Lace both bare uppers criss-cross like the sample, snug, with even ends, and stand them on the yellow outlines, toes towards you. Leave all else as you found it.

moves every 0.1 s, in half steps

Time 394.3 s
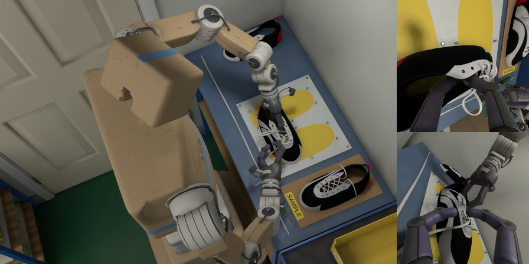C565 R514896415510507599569428498019t500482630i500517630e485852310 L522902433521587456532451419000t500507647i500495648e464812485

R515494464489542571500e420512454
R526496476489540571500
R540500485488544577500
R549504493487544579500t500500499
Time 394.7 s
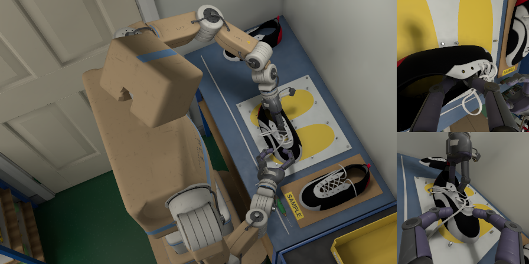C565 R521897410530526592593471477034t500474631i500525630e471854304 L522902434521587456532451419000t500507647i500495648e464812485

R552506499489542575500
R551508505490538566500
R542510512491528549500
R530514516496518530500
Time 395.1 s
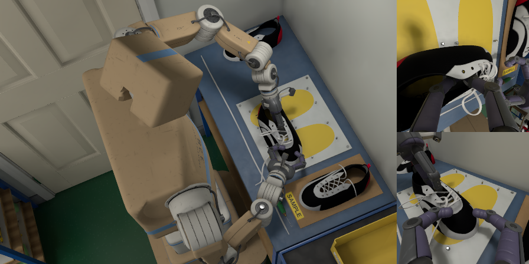C565 R531900411536545582589509456034t500475630i500525630e469854311 L522902434521587456532451419000t500507647i500495648e464812485

R517518522498508515500
R505512519
R498504511
hold
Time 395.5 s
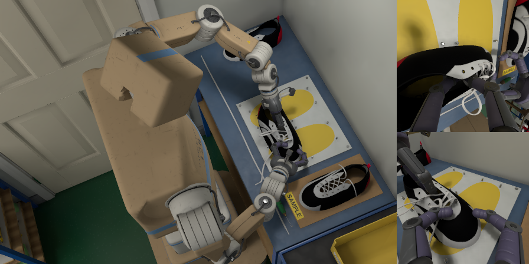C565 R533902414535547581588512454034t500475630i500525630e471854317 L522902434521587456532451419000t500507647i500495648e464812485

hold
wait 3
R498500499
hold
hold
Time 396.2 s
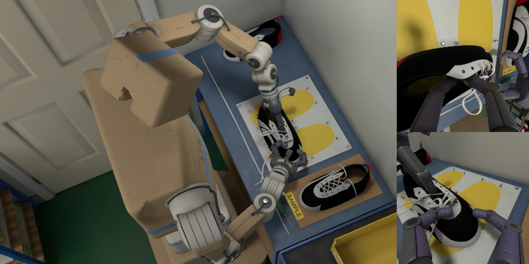C565 R533903414535547581588512454034t500475630i500525630e471854317 L522902434521587456532451419000t500507647i500495648e464812485

hold
Rt500500501
R498498499
R498500499
R498502499t500499500
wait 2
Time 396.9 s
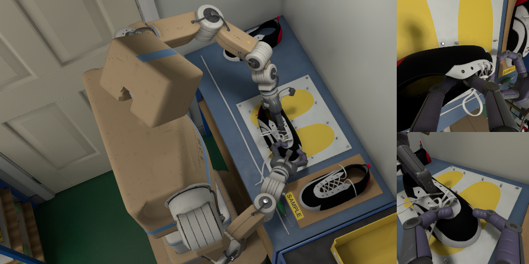C565 R533903414535547581588512454034t500474630i500525630e471854317 L522902434521587456532451419000t500507647i500495648e464812485

hold
hold
R498500499
hold
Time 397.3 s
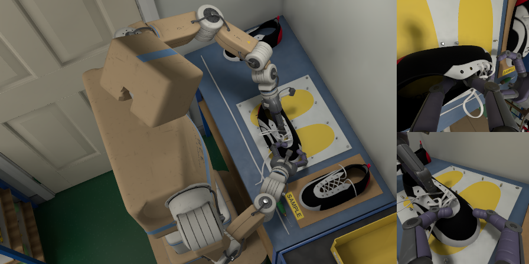C565 R533903414535547581588512454034t500474630i500525630e471854317 L522902434521587456532451419000t500507647i500495648e464812485

hold
Rt500501500
R498500499
L497496501
L493492503502500501500
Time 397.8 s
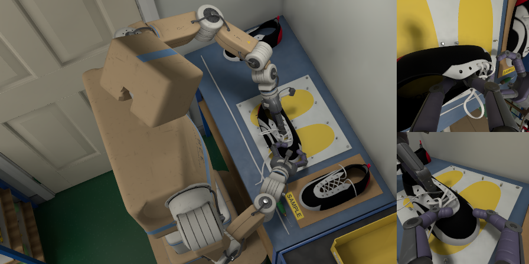C565 R533903414535547581588512454034t500475630i500525630e471854317 L522902434521587456532451419000t500507647i500495648e464812485

L491486506
L493480507501502503500
R498500499t500500501 L494476510499502502500
L493472512497502501500
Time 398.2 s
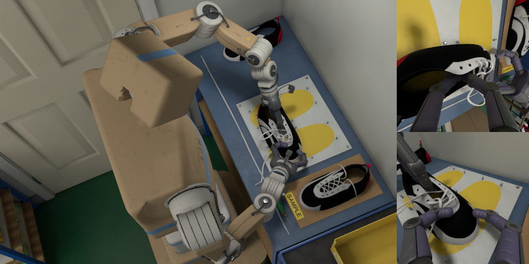C565 R533904414535547581588512454033t500475630i500525630e471854317 L521899435520588456532452418000t500507647i500495648e463810487

Rt500499501 L492470509497502501500
L497468501499504502500
R500498500 L501466494499504502500
L505466484499506502500
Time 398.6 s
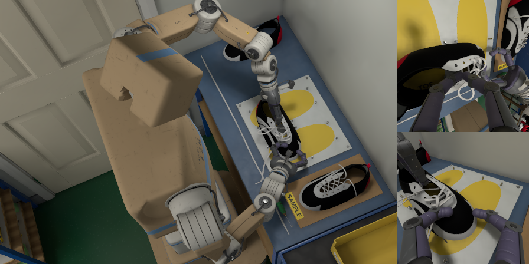C565 R533904414535547581588512454034t500474631i500525630e471854317 L520893436518587455531451418000t500507647i500495648e463807490

R499500497t500500499 L507464476498508499500
L509464473497512493500
R498498499 L511464471494514487500
R498498499 L514464469484520476500
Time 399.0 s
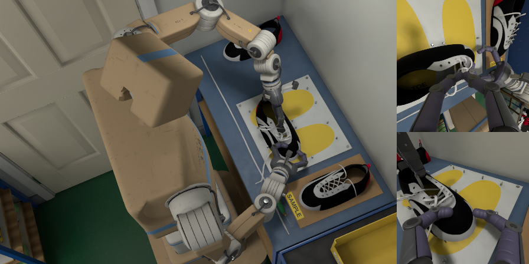C565 R533904414535547581588512454034t500474630i500525630e472854317 L522886431518585451523448418000t500507647i500495648e465804489

R498500499 L515468467473524467500
R498500499 L516470465456524457500
L517468461444524447500
Rt500500501 L520466460446522439500
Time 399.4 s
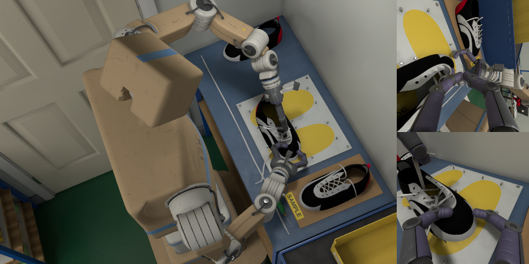C565 R533904414535547581588512454034t500475629i500525630e472854317 L526880423528562427492425434000t500507647i500495648e458810493

R498500499 L520466460457522436500e485548482
L515472467473516448500e504526479
L510480476486510466500e509514482
L504490486494504482500e505510489
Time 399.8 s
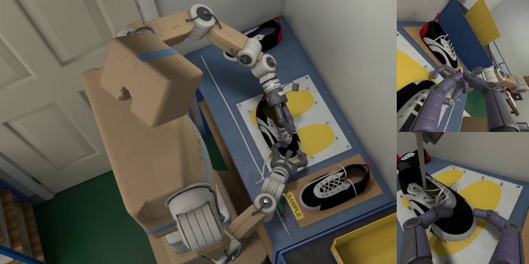C565 R533904414535546581588512454034t500475630i500525630e472854317 L530873417535532412457422455000t500507647i500495648e457817489

R498502499 Le500504496
hold
hold
R498500499t500499501 L504472498498496499500e501484510
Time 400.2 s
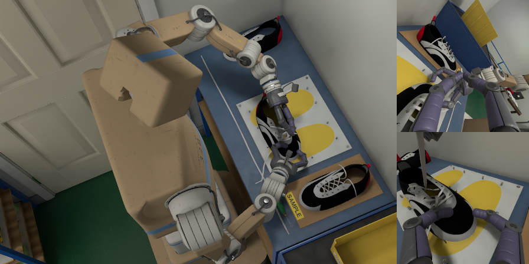C565 R533904414535546581588513454034t500475630i500525630e472854317 L530873416535530412455423455000t500507647i500495648e457817489

L508452495498492499500
L505460496
L501484498500496500500
hold
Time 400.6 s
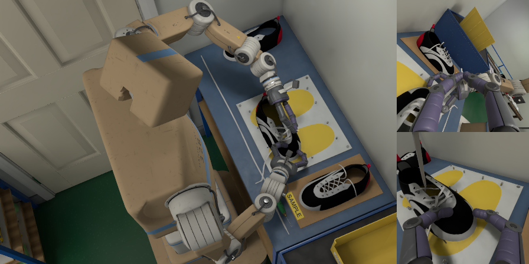C565 R533904414535546581588512454034t500474630i500525630e472854317 L531867416539530413457422454000t500507647i500495648e456814492

hold
hold
L498496496
L499494495
L500492496
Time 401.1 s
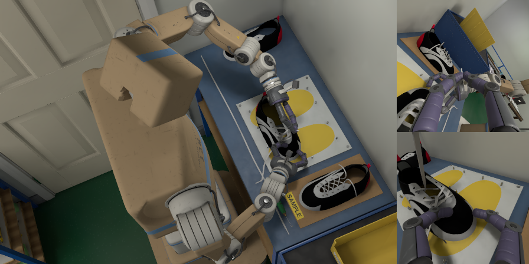C565 R533904414535546581588512454034t500474630i500525630e472854317 L531867415539530413457422454000t500507647i500495648e456814492

L501490494
L501488494
L502490492
R498502496 L501490494
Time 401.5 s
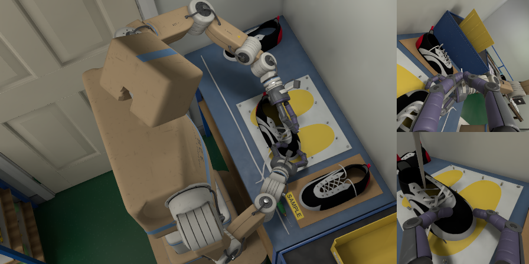C565 R533905414535546581588512454034t500474630i500525630e472854317 L532865414539530413457422454000t500507647i500495648e457813492

L501490494
L501488494
R498500499 L502488492
Rt500500499 L502488492
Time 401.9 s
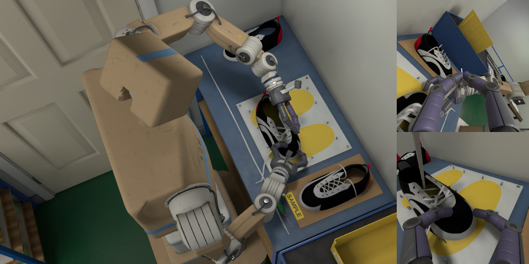C565 R533905414535547581588512454034t500474630i500525630e472854317 L533863413539530413457422454000t500507647i500495648e457812492

L502490492
L497500501
hold
R497500498t500500501
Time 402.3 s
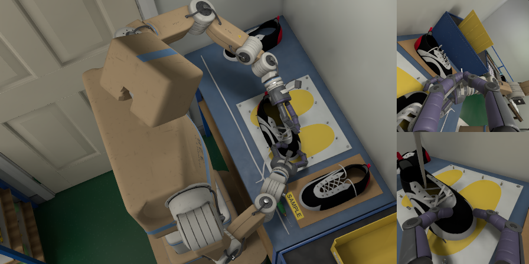C565 R533905414535547581588512454034t500475629i500525630e472854317 L533863414539529413457422454000t500507647i500495648e457812492

hold
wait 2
Rt500499501 L497500498
L496502500
R498500499
